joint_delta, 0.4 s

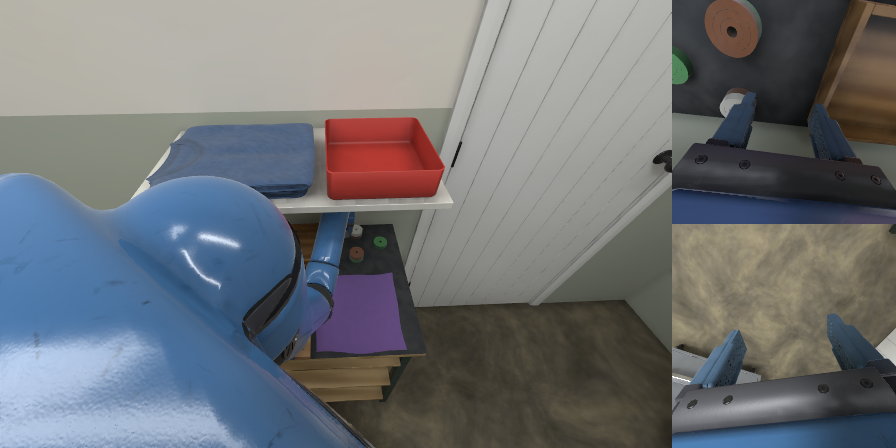R joints 22 19 84 0 -103 -22, 516 -396 -7, 0 0 -100, 0 100 0, 94. L joints 39 25 89 -3 -102 11, 491 563 75, 13 17 -98, -78 63 1, 62. Torso joints 589. Head 52 46. Camera 80 63 776, 43 55 -72, 78 -62 0

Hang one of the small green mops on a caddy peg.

L407545399490543577500 E499500
